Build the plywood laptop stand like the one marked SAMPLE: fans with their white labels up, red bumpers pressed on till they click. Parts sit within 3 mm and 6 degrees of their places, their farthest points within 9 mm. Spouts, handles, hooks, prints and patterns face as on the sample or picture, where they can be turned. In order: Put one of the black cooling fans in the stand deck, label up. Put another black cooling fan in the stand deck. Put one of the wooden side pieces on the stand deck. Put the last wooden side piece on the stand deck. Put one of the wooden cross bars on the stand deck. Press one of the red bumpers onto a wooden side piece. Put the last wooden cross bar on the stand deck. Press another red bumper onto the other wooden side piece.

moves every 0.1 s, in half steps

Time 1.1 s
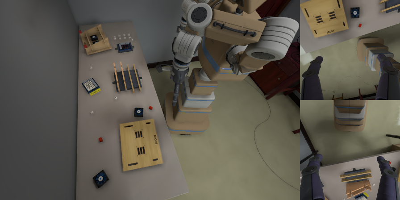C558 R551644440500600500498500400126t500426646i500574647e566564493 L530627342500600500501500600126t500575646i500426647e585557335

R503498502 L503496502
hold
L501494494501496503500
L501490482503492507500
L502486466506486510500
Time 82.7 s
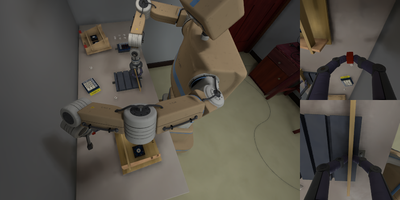C558 R481704427500600499597500526004t500490646i500510646e493603471 L434672305489597523410500456010t500514645i500487646e498593287

R502492501i500469481 L514496508
R502484501 L527496516
R500466500500504500500e504474498 L549496527
R493442496500510500500 L568496538
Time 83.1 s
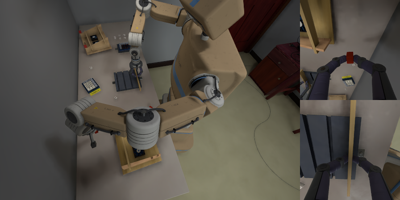C558 R480701427500600499597500525002t500491645i500510646e494601471 L439672307489597522410500456010t500514645i500487646e501592282

R480420490500518500500 L582496546
R468412483500526500500 L584496547
R458410480500530500500 L582498549
R453412477500532500500 L582498549e519498479
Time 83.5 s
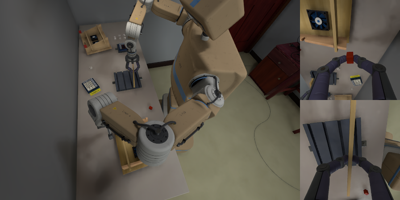C558 R474684424500600499600500509002t500491645i500510646e496591469 L455672317488597522410499455010t500514645i500487646e508593272

R459424478500528500500 L570498542501500498500e515494486
R471442483500522500500 L555496533
R484466493500512500500 L533498519
L515498509
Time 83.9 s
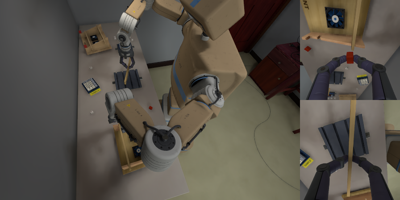C558 R467672420500600499600500493002t500491645i500510646e497586463 L466672323488597522411500455010t500514645i500487646e511592270

L507498504
hold
hold
hold
hold
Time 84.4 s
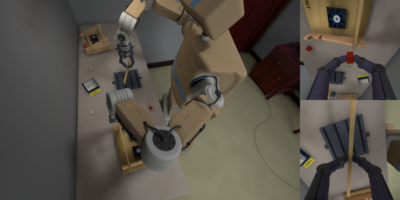C558 R467672420500600499600500493002t500491645i500510646e497585463 L467672323489597523410500455010t500514645i500487646e511592269

B499502506
B496505517
B493509529
B491512541
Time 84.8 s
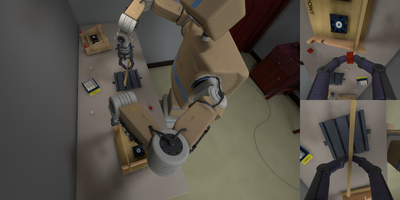C558 R467672414500600499600500497002t500491645i500510646e496585458 L471672317488597522412500452010t500514645i500487646e518592265

B488516553
B486519562
B484521569
B482522575
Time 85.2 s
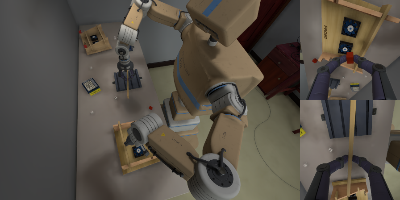C558 R470672389500600499599500514002t500491645i500510646e490585437 L490672294485597520422500438010t500514645i500487646e545592251

B481523579
B480524583
B480525583
B481524581
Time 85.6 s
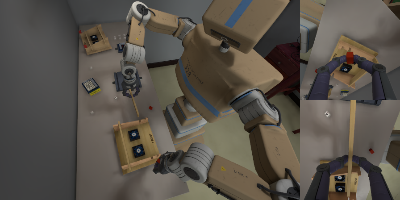C558 R481672357500600500593500536002t500491645i500510646e490585409 L522672269480597516438500422010t500514645i500487646e585592239

B482523578
B483521572
B485519564
B487516555
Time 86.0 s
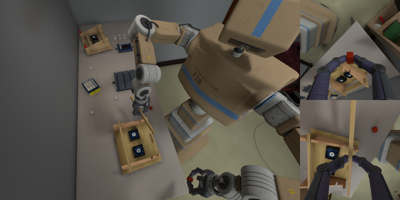C558 R494672333500600500585500553002t500491645i500510646e494585383 L551672254478597512454500411010t500514645i500487646e622592237

B490513545
B492510533
B495507520
B498503508
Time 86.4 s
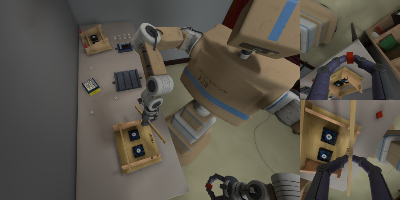C558 R506672319500600500578500563002t500491645i500510646e498585371 L572672248476597509465500406010t500514645i500487646e640592239

hold
hold
hold
R503496502
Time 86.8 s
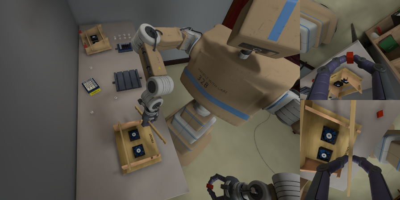C558 R506672319500600499578500563002t500491645i500510646e499585371 L572672248477597509465500406010t500514645i500487646e641592239

hold
hold
hold
R495504492500508500500e510502487
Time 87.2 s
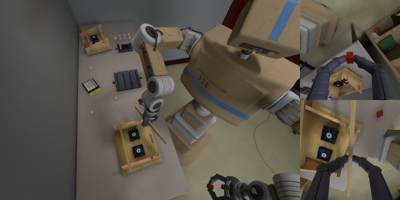C558 R506672318500600499578500563002t500491645i500510646e499585371 L572672248477597509465500406010t500514645i500487646e641592239

R491512480500516500500e519504476
R487522464500524500500e527518463
R481530454501532498500
R479536453501536498500
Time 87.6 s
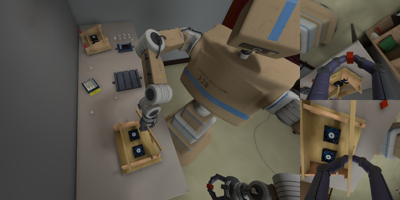C558 R503676312501600500586499550002t500491645i500510646e503589364 L572672248477597509465500406010t500514645i500487646e641592239

R481540458500536500500
R488538474497524501500
R494534490497512501500
R499520502
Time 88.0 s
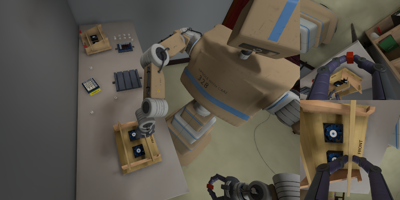C558 R500684305502600500594498534002t500491645i500510646e508597357 L572672248477597509465500406010t500514645i500487646e641592239

R501506505500502500500
hold
hold
hold
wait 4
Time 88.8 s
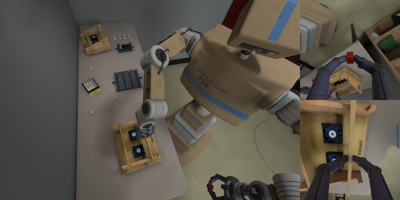C558 R500685305502600500594498533002t500491645i500510646e508598357 L572672248477597509465500406010t500514645i500487646e641592239

R501504505
R501512505
R501518505
R501520505499500502500
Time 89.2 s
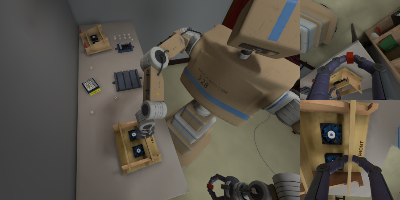C558 R500688305502600500594498533002t500491645i500510646e508599357 L572672248477597509465500406010t500514645i500487646e641592239

R501520505
R501520505
R500518504
R499518506
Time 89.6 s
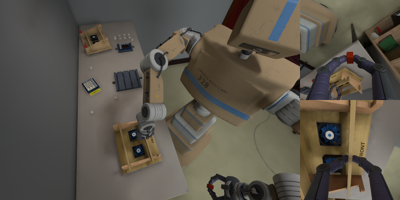C558 R500693305501600500594499533002t500491645i500510646e507602357 L572672248477597509465500406010t500514645i500487646e641592239

R501510505
R501502505
hold
hold
R501506505
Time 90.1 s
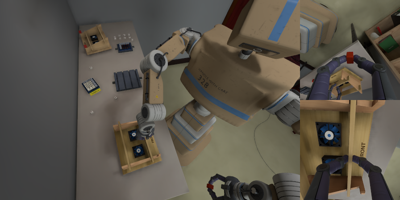C558 R500693305501600500594499533002t500491645i500510646e507603357 L572672248477597509465500406010t500514645i500487646e641592239

R501510505501500498500
R500514504
R500514504
hold
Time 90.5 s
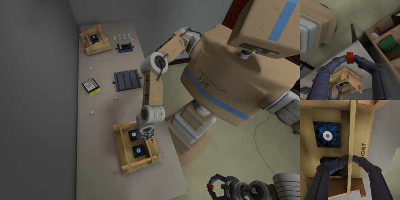C558 R500696305502600500594498533002t500491645i500510646e508605356 L572672248477597509465500406010t500514645i500487646e641592239

hold
hold
Rt500515493i500475487 L482498515500494500500
R501504505t500505498i500491497 L461498530500486500500
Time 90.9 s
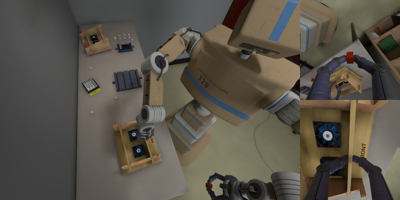C558 R500696305502600500594498533002t500491645i500510646e508605356 L571672248476597509467500406010t500514645i500487646e640592239

R501502505t500499500i500501500 L435498547501476498500
R501496505t500497500i500503500 L416500559501468498500
R501480505t500495500i500505500 L407502566501466498500
R498458508t500492500i500507500 L410502565500466500500
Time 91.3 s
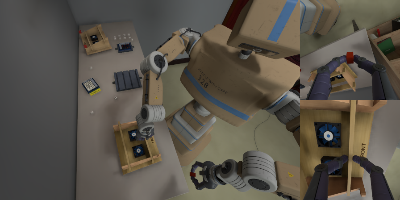C558 R500694305502600500594498533011t500486645i500514646e508604356 L553673260477597504488502401010t500514645i500487646e622591243

R482432519 L412504566500466500500e393498546
R463414534t500496501 L409506567499466502500e396500554
R444414548 L407510566499466502500
R437428555 L410514565501466503500
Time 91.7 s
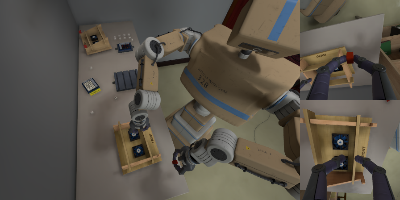C558 R492678312502600500594499533021t500481646i500519646e503593363 L534675273477597498513501401010t500514645i500487646e601591253

R446446547 L411524563501466503500
R463464534 L420532557501468503500
R484482519 L450540538501476503500
R496492507 L479538516501486503500
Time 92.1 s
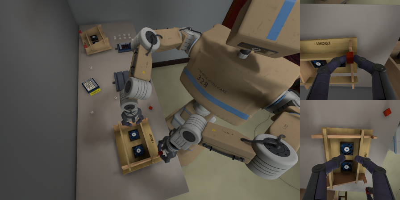C558 R484672318502600500594498533021t500481646i500519646e499588369 L520682283477597494532502405010t500514645i500487646e585597267

L499524502
hold
hold
hold
L502498501
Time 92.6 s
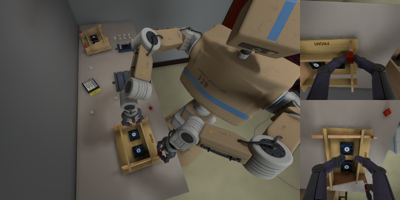C558 R484672317502600500594498533021t500481646i500519646e499588369 L520684283476597494533503406010t500514645i500487646e584600268

hold
R504498500
hold
hold
R503498502
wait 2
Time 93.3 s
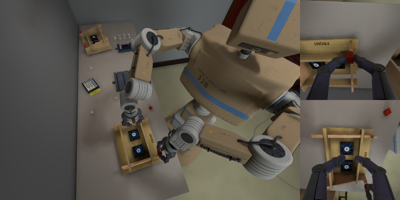C558 R485672317502600500594498533021t500481646i500519646e499588368 L520684283476597494533503406010t500514645i500487646e584600268

L503504499
L504510498
hold
hold
